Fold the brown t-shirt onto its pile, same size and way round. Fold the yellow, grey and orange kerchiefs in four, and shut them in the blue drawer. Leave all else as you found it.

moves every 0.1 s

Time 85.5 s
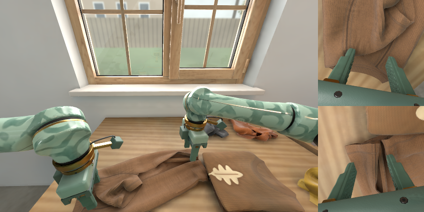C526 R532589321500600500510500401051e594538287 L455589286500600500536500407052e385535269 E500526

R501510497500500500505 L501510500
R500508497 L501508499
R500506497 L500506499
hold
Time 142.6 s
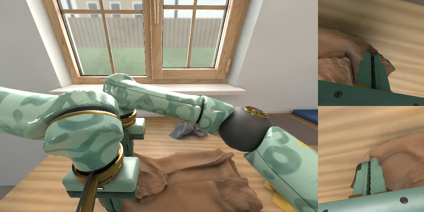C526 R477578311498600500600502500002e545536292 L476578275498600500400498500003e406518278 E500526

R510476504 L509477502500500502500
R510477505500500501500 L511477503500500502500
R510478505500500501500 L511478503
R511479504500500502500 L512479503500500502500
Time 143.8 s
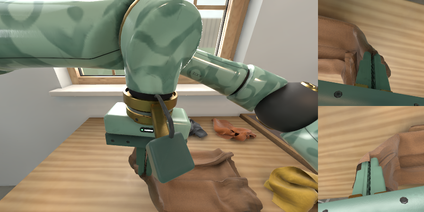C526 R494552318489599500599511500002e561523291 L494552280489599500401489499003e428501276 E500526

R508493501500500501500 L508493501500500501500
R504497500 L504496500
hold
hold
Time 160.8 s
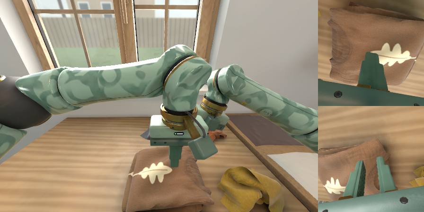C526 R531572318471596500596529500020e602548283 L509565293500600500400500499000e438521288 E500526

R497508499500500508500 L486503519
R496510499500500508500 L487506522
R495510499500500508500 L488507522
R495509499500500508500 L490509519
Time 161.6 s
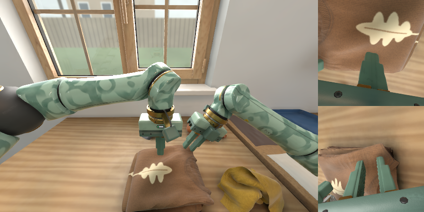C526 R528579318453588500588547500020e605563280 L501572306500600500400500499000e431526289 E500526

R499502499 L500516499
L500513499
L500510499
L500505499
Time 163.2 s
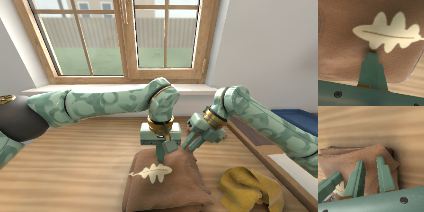C526 R528580318452588500588548500020e605563279 L501581307500600500400500499000e431530290 E500526

hold
hold
L499500499
L499501499
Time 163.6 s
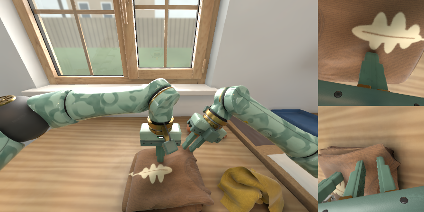C526 R528580318452588500588548500020e605563279 L500581306500600500400500499000e431530290 E500526

hold
L500501499
hold
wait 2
R500498499 L500498500
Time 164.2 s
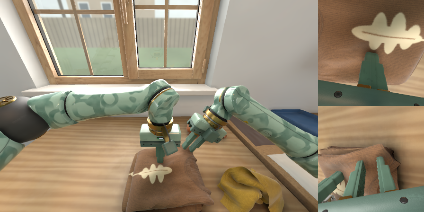C526 R528580318452588500588548500020e605563279 L500581306500600500400500499000e431531290 E500526

R501493499500500498500 L500493500
R504488500500500496500 L500487499
R507481500500500493500 L498480499
R510477499500501491500 L496476499
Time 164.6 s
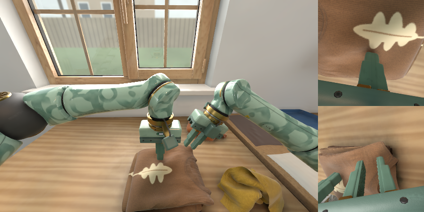C526 R529575318457590500590543500020e604558281 L500577307500600500400500499000e431528290 E500526

R513477498499506492500 L493476497500497500500
R515480497497511493500 L490478495500494500500
R517483495496513493500 L485480493500492500500
R517484493496513492500 L480482492500491500500
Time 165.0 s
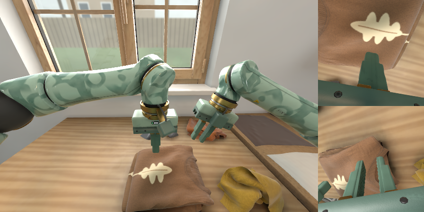C526 R534568317465594501593534489020e606547280 L497569305500600500400500494000e427522287 E500526

R517485491496513492500 L475484490500491500500
R517487491496513493500 L473485489500492500500
R518489490496513493500 L472487489500492500500
R518491490496514493500 L471489490499492500500
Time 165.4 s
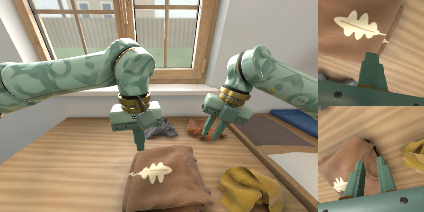C526 R543561313477597501592522467020e610537277 L485562301501600500402501480000e416520284 E500526

R517492490497514493500 L472492491499492501500
R517494491497514493504 L472494492500491501500
R517495491497514495500 L473495493500490500500e476504490
R516496492498515496500 L473496494500489500514
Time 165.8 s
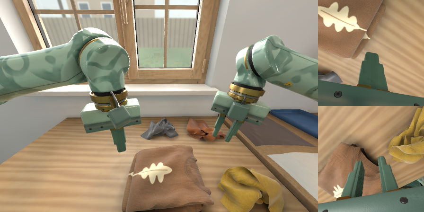C526 R550559310486599501584513448024e613530273 L473559297501600500406501467000e406519279 E500526

R515497493499515496500 L472497495500489501500
R515496492499515496506 L472496495500489501511
R515496491499515497500 L471497495500489500500
R516497492499515497500 L470497496500490500506
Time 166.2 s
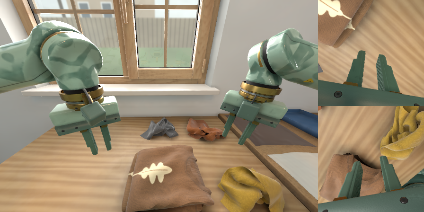C526 R556557306491600502571508430030e617527268 L462557295501600500412501452020e396521273 E500526

R516498492499515497500 L469497496499489500500
R515497492499515497506 L469497496499489501507
R515498492499515496500 L469498496500489501500
R515498492499515496500 L468498497500490500505
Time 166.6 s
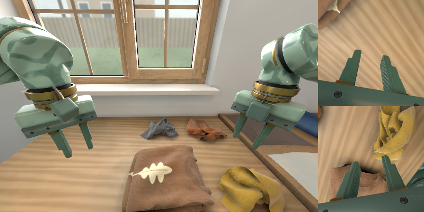C526 R563557303495600502554504416036e620524263 L449557293500600500421500439033e386522264 E500526

R513498492499514497500 L470499497500490500500
R511499493499512498504 L474499498500491501500
R509499495499509498500 L481499499500494501500
R507499496499506498500 L486499499500496500500
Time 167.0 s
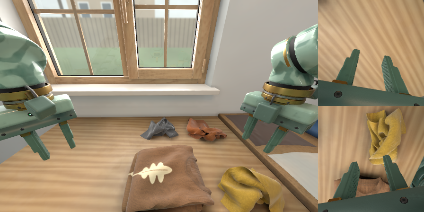C526 R567556301499600501539501408040e622522259 L438556293500600500429500430038e380524257 E500526

hold
R501500499
R500500500500500500500 L500499500500500501500
hold
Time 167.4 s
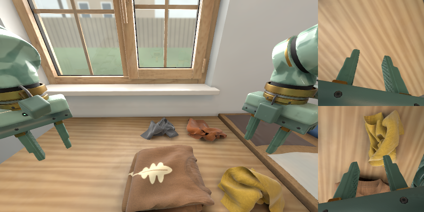C526 R568556300500600500536500407040e622522259 L436556293500600500430500428038e379524256 E500526

R500499499 L500500499
E499502
E482513
E452534
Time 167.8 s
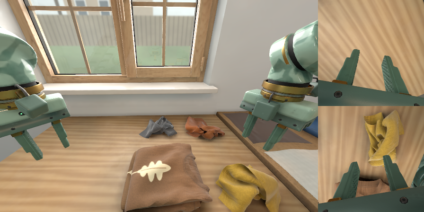C527 R566556302500600500539500408040e621521262 L434556290500600500433500426038e378523252 E498527

E420555
E403568
E407565
E432548
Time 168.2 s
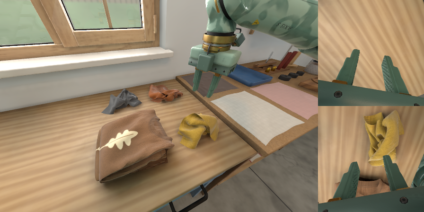C542 R532549322500600500570500429040e598514305 L414549263500600500464500407038e376516206 E477542

hold
hold
hold
hold
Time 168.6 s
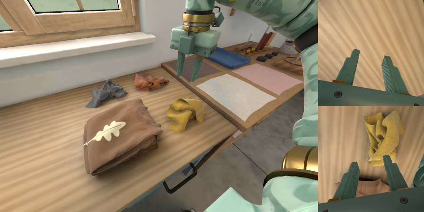C546 R523547325500600500576500435040e591513314 L411548256500600500473500404038e378515196 E471546

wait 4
R501500500 B500501500
R502500501 B500502500
R503499502 B499503500
R503499502 B499504500
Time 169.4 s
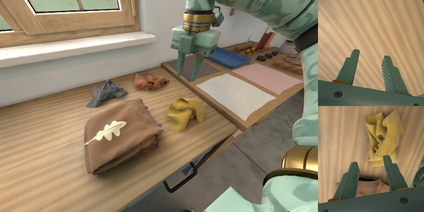C546 R524547326500600500576500436040e591513314 L411548255500600500473500404038e378515196 E471546

R504499502 B499505500
R504499503 B499506500
R505500505 B498507500
R506499505 B498508500
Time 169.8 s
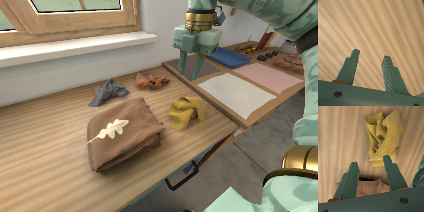C546 R525547327500600500576500436040e592514314 L411548255500600500473500404038e378515195 E471546

R507499505 B498508500
R507499506 B498509500
R508500507 B497510500
R508499506 B497511500
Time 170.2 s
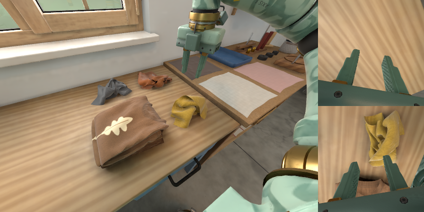C546 R528547330500600500576500436040e594515313 L411547255500600500473500404038e378515195 E471546

R509499507 B497512500
R510499508 B498512500
R510499509 B497513500
R510499509 B497513500
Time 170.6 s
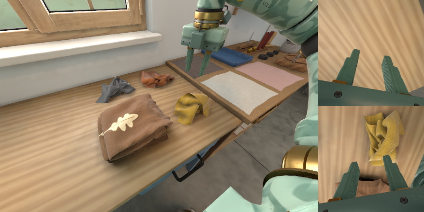C546 R533547334500600500576500435040e596516313 L411547255500600500473500404038e378515196 E471546

R510499509 L500499499 B497514500
R511499510 B497515500
R512500510 B496516500
R512499510 B496516500
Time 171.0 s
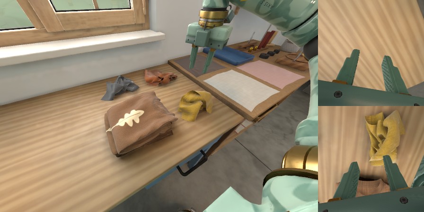C546 R537547338500600500576500436040e599517312 L411547255500600500473500404038e378515196 E471546

R512499510 B496516500
R513500511 B496516500
R513500511 B496516500
R513499511 B496517500
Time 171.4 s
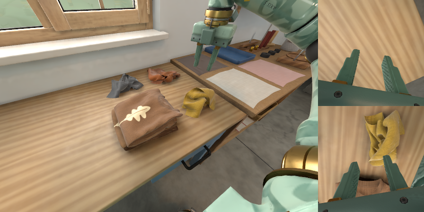C546 R542547343500600500576500436040e600519311 L411547255500600500473500404038e378515196 E471546

R513499511 B496517500
R513499511 B496518500
R513499512 B496518500
R513499512 B496518500
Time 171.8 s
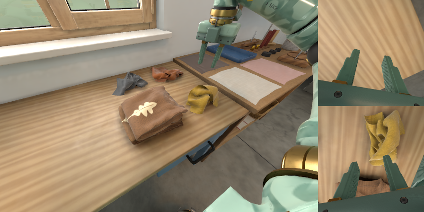C546 R548547348500600500576500435040e602520310 L411547255500600500473500404038e378515196 E471546

R512499511 B496517500
R513499512 B496517500
R514499512 B496517500
R513499511 B496517500
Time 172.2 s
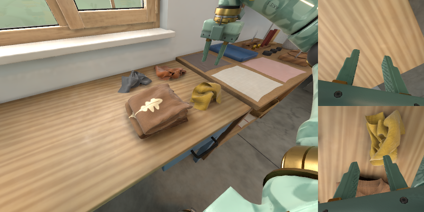C546 R553547353500600500576500436040e602521310 L411547255500600500473500404038e377515195 E471546

R513499511 B496517500
R513500511 B496517500
R512500510 B496516500
R512499510 B496516500
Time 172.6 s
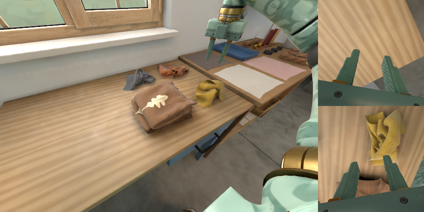C546 R559547358500600500576500435040e603521310 L411547255500600500473500404038e378515196 E471546

R512499510 B496516500
R511499510 B496515500
R510499510 B497514500
R511499510 B497514500
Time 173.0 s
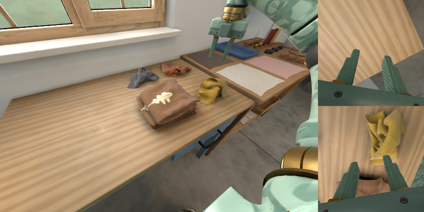C546 R563547362500600500576500435040e602522311 L411547256500600500473500404038e378515196 E471546

R510500509 B497514500
R509499507 B497513500
R509499507 B497512500
R509500508 B497511500
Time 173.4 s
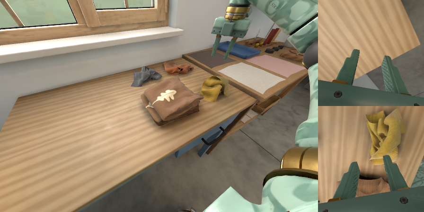C546 R567547366500600500576500435040e602522311 L411547256500600500473500404038e378515196 E471546

R508500507 B498510500
R507499506 B498509500
R507499506 B498509500
R507499505 B498508500
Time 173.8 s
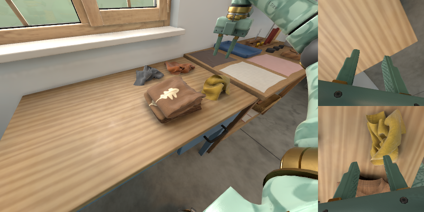C546 R571547369500600500576500435040e601522312 L411547255500600500473500404038e378515196 E471546

R505499504 B498507500
R505500504 B498506500
R505499503 B499505500
R503499502 B499505500
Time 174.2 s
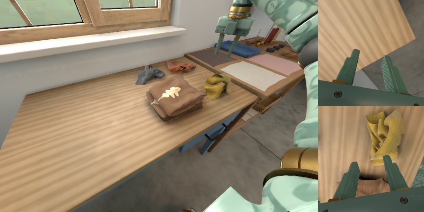C546 R573547371500600500576500435040e600522312 L411547256500600500473500404038e378515196 E471546

R502500502500500501500
R502499501 B499502500
B500502500
hold
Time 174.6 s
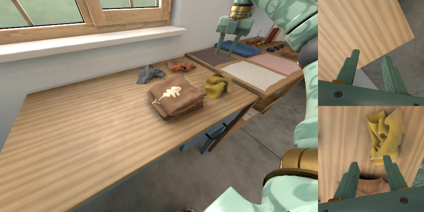C546 R573547372499600500576500435040e600522312 L411547255500600500473500404038e378515196 E471546

hold
hold
hold
hold
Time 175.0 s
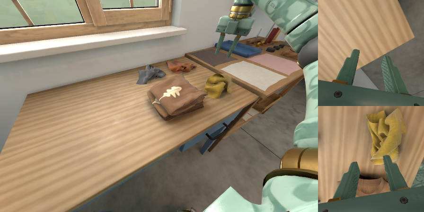C546 R573547372500600500576500435040e600522312 L411547255500600500473500404038e378515196 E471546

hold
R502500499500503500500
R504501498500506500500
R506501497501509501500e507498494
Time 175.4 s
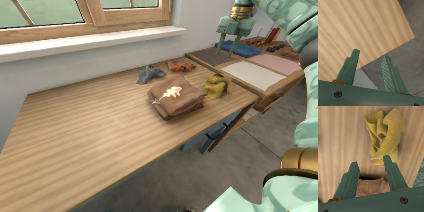C546 R574548371500600500574500432040e601522312 L411547255500600500473500404038e378515196 E471546

R508502496501513501500e509497492 Le501498499
R510503495501516501500e510498493
R510506496500518502500e511502491
R510504496501519502500
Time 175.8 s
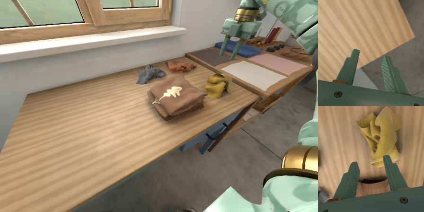C546 R578550370497600501554503416040e605522309 L411547255500600500473500404038e378514195 E471546

R511505494501519502500
R510506495501518501500
R510507495500518501500
R510506495500519502500
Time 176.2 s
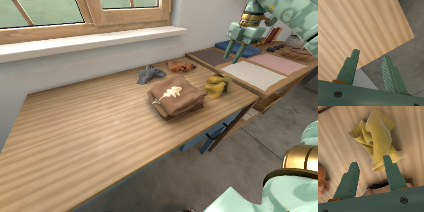C546 R582553368496600503530504405040e610524305 L411547255500600500473500404038e378514195 E471546

R509506494501519502500
R509508494501519501500
R508508495501518501503
R508507495500518502500
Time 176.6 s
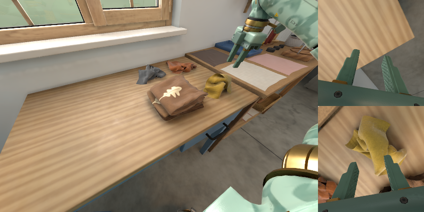C546 R586556366496600505502506400043e614527302 L411547255500600500473500404038e378514195 E471546

R508508494500519502500
R507508494501519501500
R507508494501519501500
R506508493501518502500
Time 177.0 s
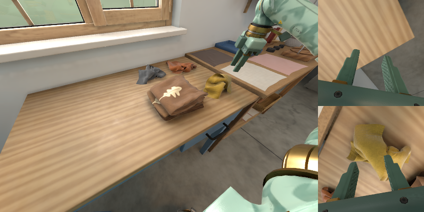C546 R589560363495600507475506403043e617530299 L411547255500600500473500404038e378514195 E471546

R506509493501518502500
R506509493501518503500
R505509494501518503500
R505510494501518504500
